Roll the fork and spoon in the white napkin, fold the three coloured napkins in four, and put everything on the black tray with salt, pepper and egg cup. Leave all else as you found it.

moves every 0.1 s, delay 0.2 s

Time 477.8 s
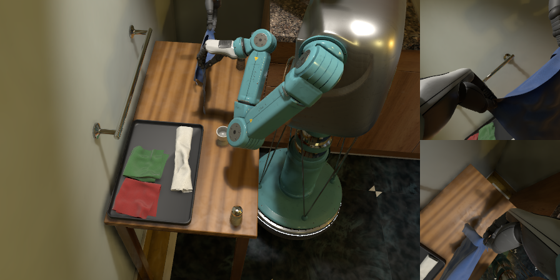C553 R501710533491571430509571570000t515544622i521555625m505554624e560654593 L496709484454588509588547491000t512461625i518451625m505452625e528724421

hold
hold
hold
hold
hold
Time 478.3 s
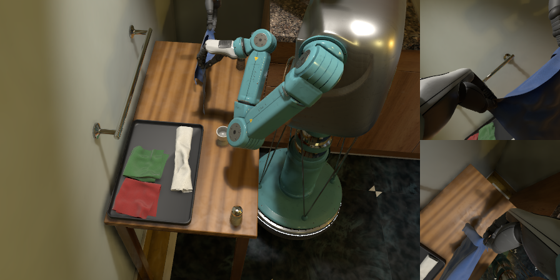C553 R501710533491571430509571570000t515544622i521555625m505554624e560654593 L496709484454588509588547491000t512461625i518451625m505452625e528724421

hold
hold
hold
hold
hold
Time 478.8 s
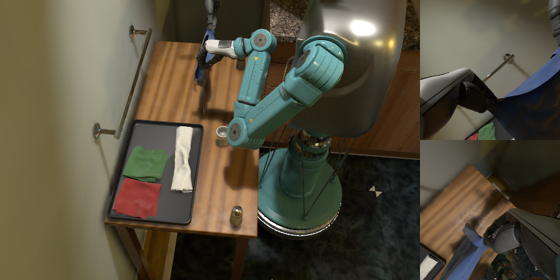C553 R501710533491571430509571570000t515544622i521555625m505554624e560654593 L496709484454588509588547491000t512461625i518451625m505452625e528724421

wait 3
R500500501 L501500502
R501500503 L501500503e506504505
R502500506 L502500505500501499500e510506507
R503500509 L503501507e509505509
R504500512 L504500510500502499500e505503511
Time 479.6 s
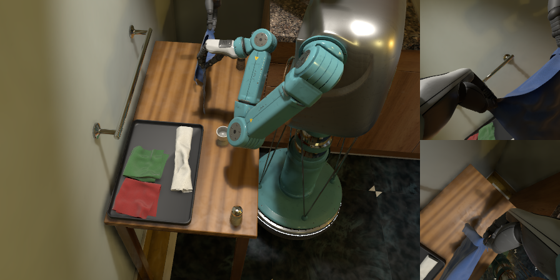C553 R501710533491571430509571570000t515544622i521555625m505554624e561654593 L496709485454588510588547491000t512461625i518451625m505452625e528724422

R504501515 L504501513499502498500e503501512
R505501517 L505500515500502498500e501500514
R506501518 L506501515500502498500
R506501519 L506501516500502498500
